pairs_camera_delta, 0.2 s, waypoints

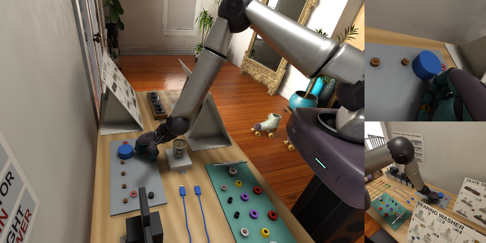R -143 142 767, -11 81 57, -88 -35 33, 4, tips 18 29 106, 19 54 108, 6 44 73, -10 40 65, -21 40 58. Base. Camera 562, 8 -83 -56

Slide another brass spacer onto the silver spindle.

position x=+35 y=-45 z=-29 rotation rx=+0.1 ry=-0.5 rz=-0.2 grip=-4 thumb thumb_x=+0 thumb_y=+4 thumb_z=-2 index index_x=+1 index_y=-3 index_z=-2 middle middle_x=+0 middle_y=+0 middle_z=-4 ring ring_x=+0 ring_y=+0 ring_z=-4 little little_x=+0 little_y=+1 little_z=-4 | base forward=+0 left=+0 turn_left=+0.0
